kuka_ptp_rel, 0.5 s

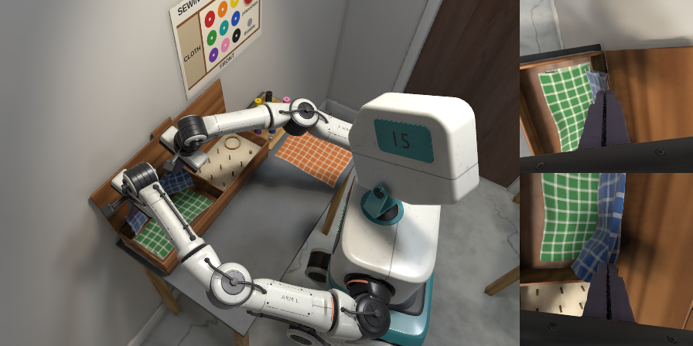R joints 113 -7 -99 38 -87 88 -33, 655 -16 193, 39 -10 -91, 89 -22 40, 2. L joints 107 15 -88 45 91 -84 -74, 698 148 191, 39 -11 -91, 89 -22 40, 2. Torso joints 205. Base. Camera 202 528 1107, 19 -55 -81, -94 -34 1

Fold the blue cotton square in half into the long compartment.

R: PTP_REL {A1 -3.70, A2 -1.67, A3 -1.28, A4 -4.81, A5 -1.35, A6 -3.19, A7 -2.86}
R: GRIP(4.9)
L: PTP_REL {A1 -3.39, A2 -2.84, A3 -0.03, A4 -5.01, A5 -1.66, A6 3.69, A7 -2.00}
L: GRIP(3.6)
